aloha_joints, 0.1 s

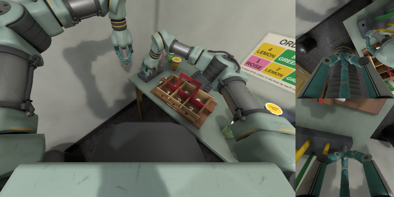R joints 83 13 -80 71 -126 90 93, 629 8 73, 19 29 -94, -46 87 18, 7, tips 0 -11 146, 10 6 146, -10 6 146. L joints 108 21 -96 76 -113 116 -30, 568 114 202, 0 0 -100, 70 -71 0, 0, tips 0 7 147, 6 -4 148, -7 -4 147. Torso joints 244. Base. Head 0 54. Camera 100 0 510, 58 0 -81, 0 -100 0
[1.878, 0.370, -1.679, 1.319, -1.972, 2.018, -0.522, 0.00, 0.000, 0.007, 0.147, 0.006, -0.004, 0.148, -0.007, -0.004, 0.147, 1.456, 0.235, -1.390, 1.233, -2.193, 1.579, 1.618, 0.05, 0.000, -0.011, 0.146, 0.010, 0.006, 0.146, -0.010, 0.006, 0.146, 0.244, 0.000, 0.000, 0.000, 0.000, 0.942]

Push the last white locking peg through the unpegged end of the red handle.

[1.878, 0.371, -1.678, 1.321, -1.973, 2.016, -0.520, 0.00, 0.000, 0.002, 0.145, -0.001, 0.000, 0.144, -0.001, 0.000, 0.144, 1.504, 0.234, -1.385, 1.231, -2.172, 1.618, 1.606, 0.00, 0.000, -0.003, 0.142, 0.001, 0.000, 0.140, -0.001, 0.000, 0.141, 0.244, 0.000, 0.000, 0.000, 0.000, 0.942]
